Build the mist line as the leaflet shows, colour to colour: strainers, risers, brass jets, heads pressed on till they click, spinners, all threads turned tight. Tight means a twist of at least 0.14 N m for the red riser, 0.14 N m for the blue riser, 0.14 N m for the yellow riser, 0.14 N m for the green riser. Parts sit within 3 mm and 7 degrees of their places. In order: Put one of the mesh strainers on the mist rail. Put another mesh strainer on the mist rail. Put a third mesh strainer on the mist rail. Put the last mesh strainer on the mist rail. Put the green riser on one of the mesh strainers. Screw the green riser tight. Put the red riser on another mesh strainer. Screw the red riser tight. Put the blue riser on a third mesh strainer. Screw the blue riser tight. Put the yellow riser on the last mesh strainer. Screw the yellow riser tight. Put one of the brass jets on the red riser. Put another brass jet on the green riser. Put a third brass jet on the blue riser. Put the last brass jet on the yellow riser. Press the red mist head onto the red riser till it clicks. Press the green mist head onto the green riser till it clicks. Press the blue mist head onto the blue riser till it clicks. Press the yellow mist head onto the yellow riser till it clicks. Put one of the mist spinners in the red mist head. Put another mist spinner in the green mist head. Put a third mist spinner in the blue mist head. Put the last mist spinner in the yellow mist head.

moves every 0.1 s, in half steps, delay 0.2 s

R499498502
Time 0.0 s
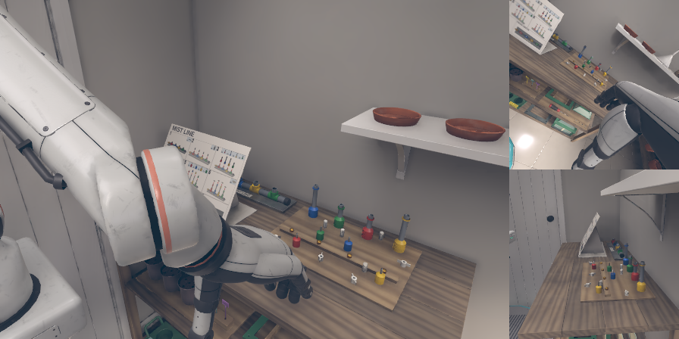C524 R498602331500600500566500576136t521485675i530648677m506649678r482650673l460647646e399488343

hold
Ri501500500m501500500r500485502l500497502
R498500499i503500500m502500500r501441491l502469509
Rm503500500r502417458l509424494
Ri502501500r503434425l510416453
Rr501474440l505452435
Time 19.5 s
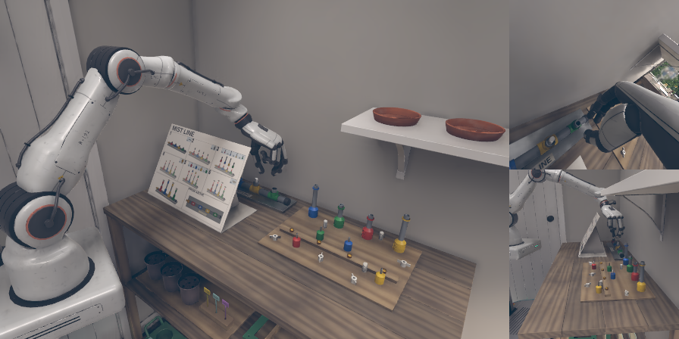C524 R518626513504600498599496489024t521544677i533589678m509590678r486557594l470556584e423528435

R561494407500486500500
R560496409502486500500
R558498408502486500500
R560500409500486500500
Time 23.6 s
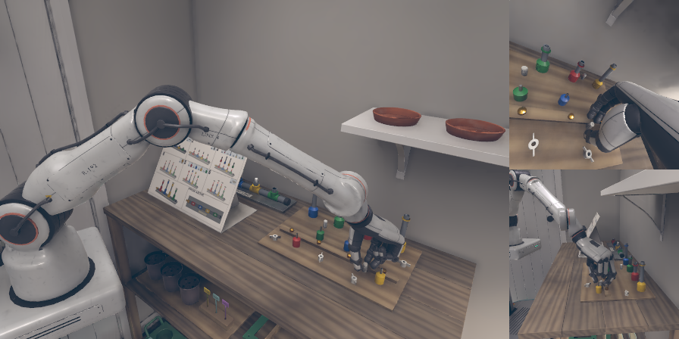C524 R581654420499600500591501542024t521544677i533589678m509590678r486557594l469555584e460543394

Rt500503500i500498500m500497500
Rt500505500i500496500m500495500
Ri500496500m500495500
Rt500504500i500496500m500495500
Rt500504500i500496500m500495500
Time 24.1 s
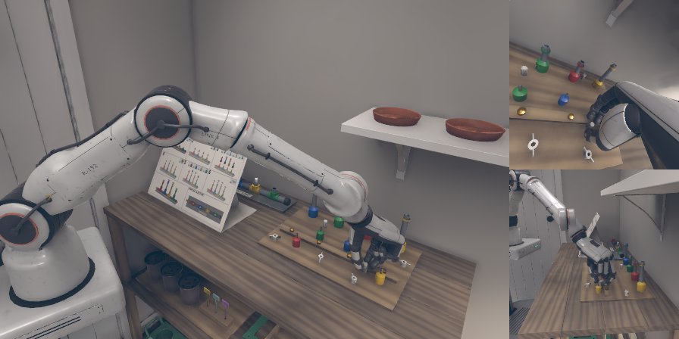C524 R581654420499600500591501542017t521548677i533587678m509586678r486557594l469555584e460543394

Rt500504500i500496500m500495500
Rt500504500i500496500m500495500
Rt500504500i500495500m500495500
Rt500499500i500495500m499500500
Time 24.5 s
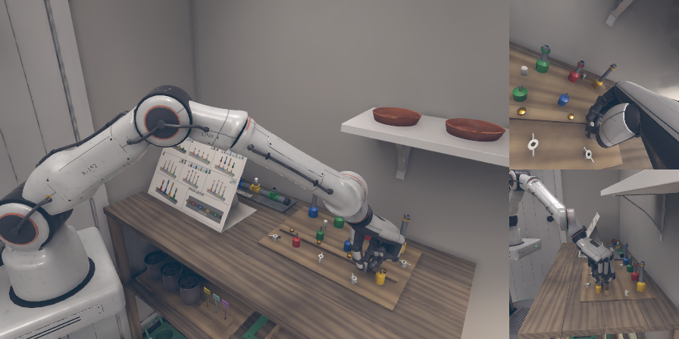C524 R581653420499600500591501542007t521552677i533581678m509579678r486557594l469555584e460543394

Ri500495500
Rt500503499i500499500m500498499
Rt501508498i500500499m500496499r500500498l501500499
R498494500t501507498r500500496l501501497
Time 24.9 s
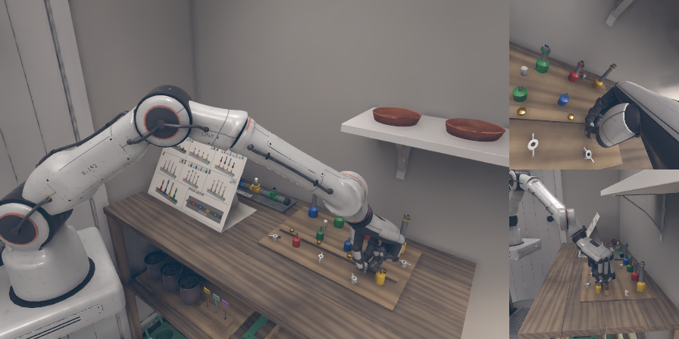C524 R581653420499600500591501542005t521552677i534576678m509579678r486557594l469555584e460543394

R496476499r500500496l501501496
R495452503i499498499m500496498r500500496l500500496
R486432519500502500500t499504499r500500496l500501497
R475426540500504500500r500501497l500501497
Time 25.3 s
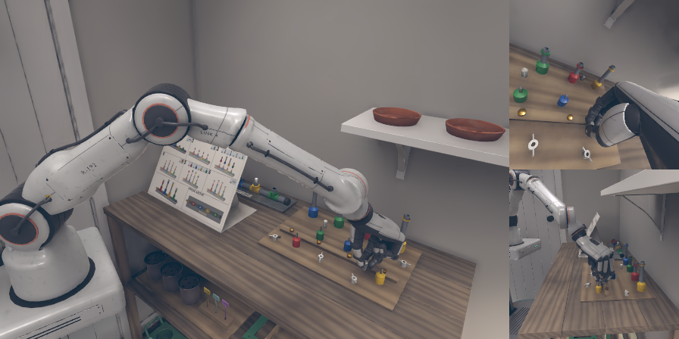C524 R581648420500600500591500542002t522554676i534578678m509578678r486557589l470556580e459541394

R462432561500508500500i500498500r499501497
R452448574500510500500t500506499r499501498
R446462582498510502500m500496498r500501497l500501498
R445470586498510502500i499498499
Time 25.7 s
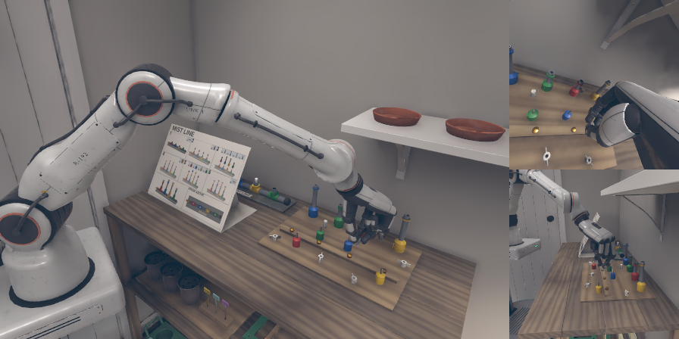C524 R574635432500600500593500537002t522554677i534577678m509578678r486558585l469557577e449531399

R444478590500510502500t500506498r500501497l501501498
R444484590500510500500r499501498
R444488590500510500500
R442490590500512502500
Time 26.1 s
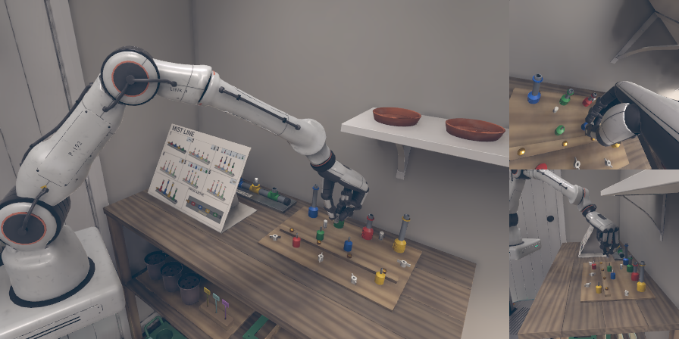C524 R563630449500600500595500531002t522554677i533577678m509578678r486559583l470558575e443527404

R443490586500512502500
R440490588500512500500
R438490587500512500500
R437490587502512500500
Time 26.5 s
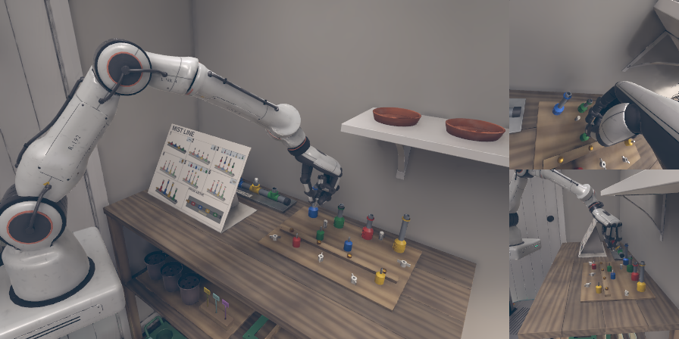C524 R550628471500600499598500521002t522554677i533577678m509578678r485559582l469559575e434523413

R435492582502510502500
R436492580500510502500
R434492580500512500500
R432492580500512500500
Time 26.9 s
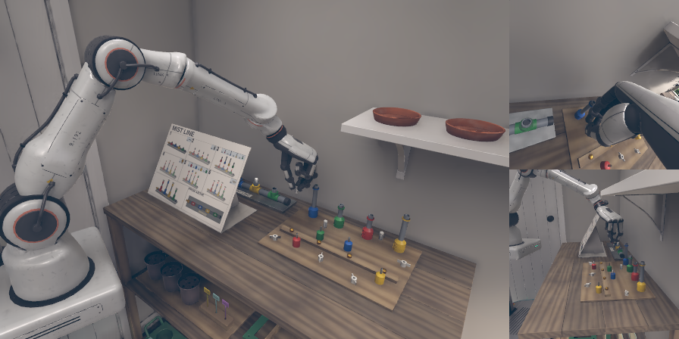C524 R536626490500600500599500512002t522554677i533577678m509578678r485559582l469559575e428523420

R430492577500510502500
R428492577500510502500
R429492575500510502500
R427490572500510502500
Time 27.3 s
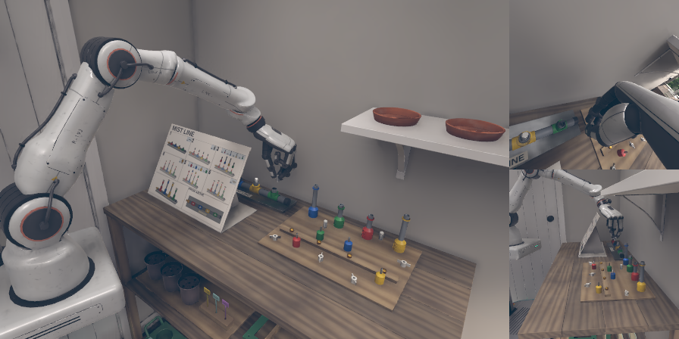C524 R521625508501600499600500503002t522554677i533577678m509578678r485559582l469559575e423524428

R425492572500512500500
R423492572502512500500
R424492570502510502500
R424492568500510502500
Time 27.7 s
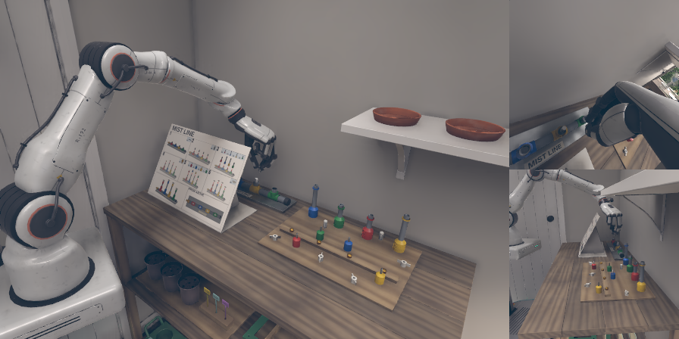C524 R507623522501600499600499495002t522554677i533577678m509578678r485559582l469559575e419526435

R422494567500510502500
R422498569500510502500
R422502569500510500500
R425508566500510500500
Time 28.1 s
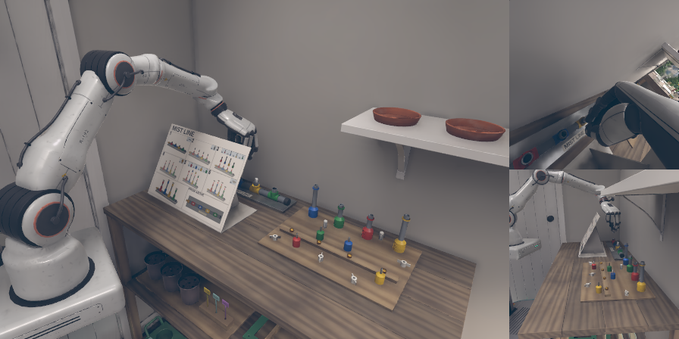C524 R490622538500600500599500487002t522554677i533577678m509578678r485559582l469559575e415532444

R427518564502510502500t499506499m499495498r500501499l500500499
R435530558502510502500
R457540538
R483540515500502500500
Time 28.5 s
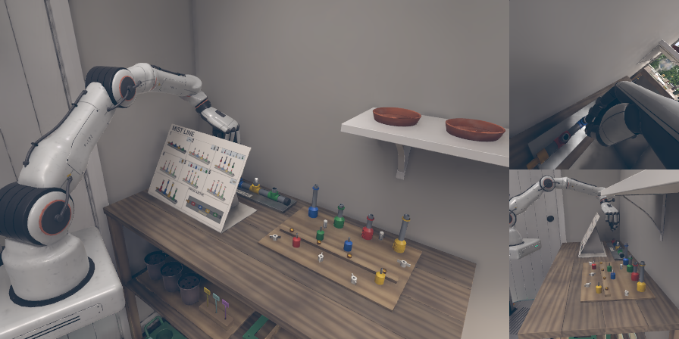C524 R472626555500600500597500477002t522554677i533577678m508577678r486560581l469559574e409546459

R498524500
Rt499505498i500499500
R501498496t499504498m500496498r500500501l501499501
Rr500499502l501499502
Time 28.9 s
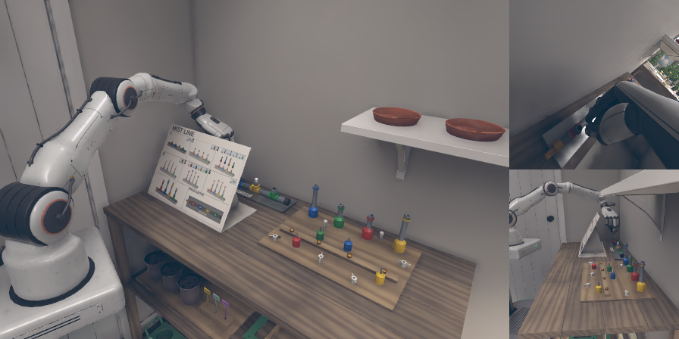C524 R469632557501600499597499476002t522554677i533577678m508577678r486560581l469559574e408550462

Rr500499502
Rr500500502l501500502
hold
hold
hold
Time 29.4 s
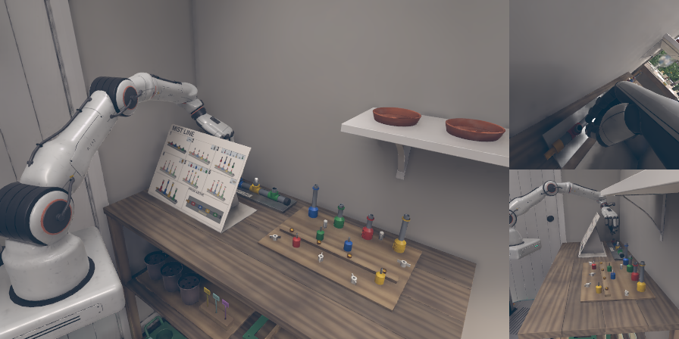C524 R469633557500600499597500477002t522554677i534577678m508577678r486560584l470558577e408549461

hold
R501496494
hold
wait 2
R499514506501500496500t499506498i500498499m500495498r500500499l500500499
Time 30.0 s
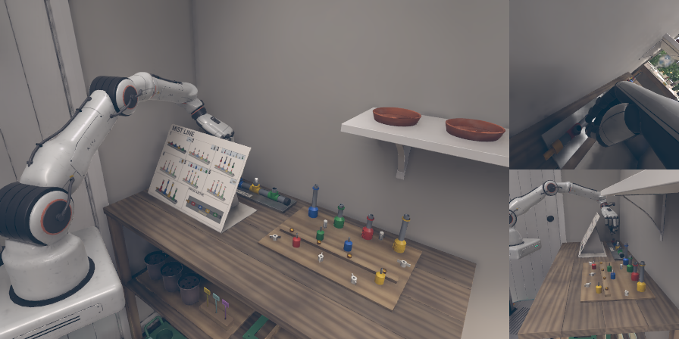C524 R470632556500600499597500477002t522554677i534577678m508577678r486560585l470558577e408549461

R499532512500500492500t499507498r500500498l500500498
R499536512r500501497l500501498
R501526506501500496500r500501497l500501498
R502518500t499507498
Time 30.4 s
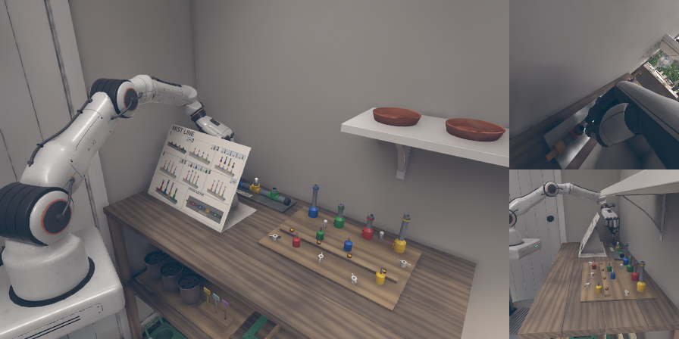C524 R470637558504600499597496477002t522554677i534577678m509577678r486560583l469558575e408553464

R498516498500500498500
R498510498
hold
Rt499508498m500494497r499501499l501501499
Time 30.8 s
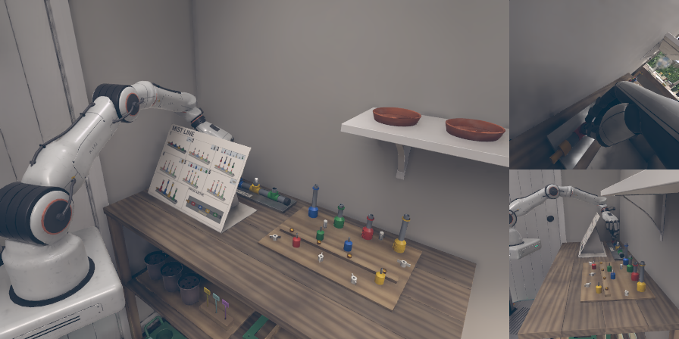C524 R470641559505600499597495476002t522554676i534577677m509577678r486560581l469559574e407555465

Rt499509498i499498500r499501498
Rt500511496i499497499m500492496
R499508496t500513496i499496499m499492496
R499514496
R498518498i499496498m499492496
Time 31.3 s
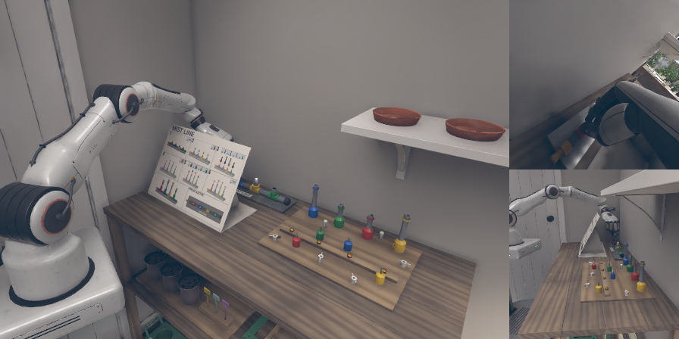C524 R470642559505600499597495476001t522555676i534576678m509577678r485561580l469560572e407555465

R498518498
R499508496
R499500496
R499498496
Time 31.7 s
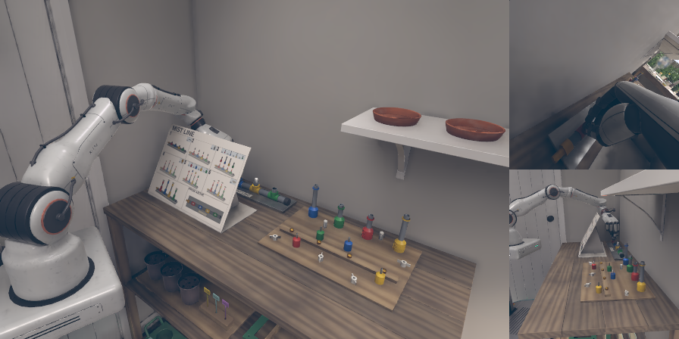C524 R470643559506600499597494476000t522555676i534576677m508576677r485561580l469560572e407555465

hold
hold
R501498496500498500500t500506498i499498499m500496498
Rt500499500i500499500m500499500l500500501
